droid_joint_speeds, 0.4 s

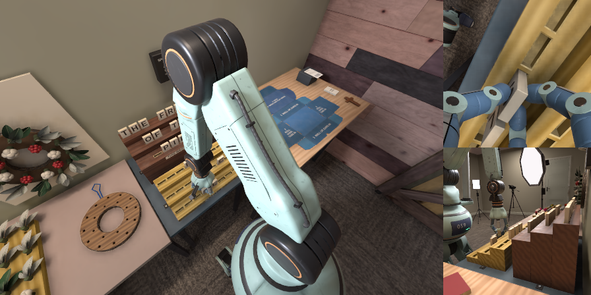R joints -4 34 134 -6 5 10, 320 26 61, 0 0 -100, 100 0 0, 14, tips 0 -16 146, 13 8 145, -12 8 146. Torso joints 287. Base. Camera 29 164 790, 46 -37 -80, -63 -78 0

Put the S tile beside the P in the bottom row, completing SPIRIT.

[0.00, -0.15, 0.02, 0.09, 0.13, -0.09, 0.86, 0.000, 0.043, -0.032, -0.048, -0.027, -0.044, 0.047, -0.026, -0.046, 0.000, 0.000, 0.000, 0.000]
